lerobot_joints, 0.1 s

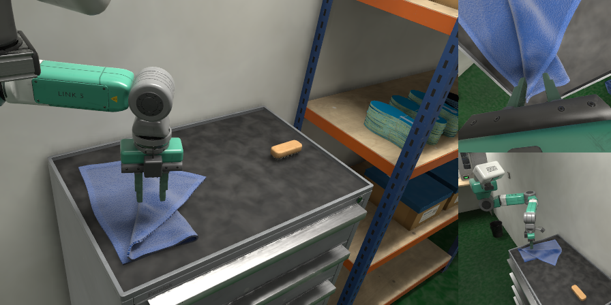R joints -75 92 91 107 -92 -89 80, 442 181 85, 0 0 -100, 93 -37 0, 34. Torso joints 187. Base. Camera 161 -399 640, 52 65 -56, 82 -56 11
{"j1.pos": -74.6, "j2.pos": 92.3, "j3.pos": 90.6, "j4.pos": 106.7, "j5.pos": -92.1, "j6.pos": -89.0, "j7.pos": 79.6, "grip.pos": 30, "t1.pos": 187.1, "forward.pos": 0.0, "left.pos": 0.0, "turn_left.pos": 0.0}

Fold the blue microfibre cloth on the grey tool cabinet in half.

{"j1.pos": -68.9, "j2.pos": 92.9, "j3.pos": 90.7, "j4.pos": 92.9, "j5.pos": -93.0, "j6.pos": -89.3, "j7.pos": 84.2, "grip.pos": 34, "t1.pos": 183.4, "forward.pos": -0.1, "left.pos": 0.0, "turn_left.pos": 0.0}
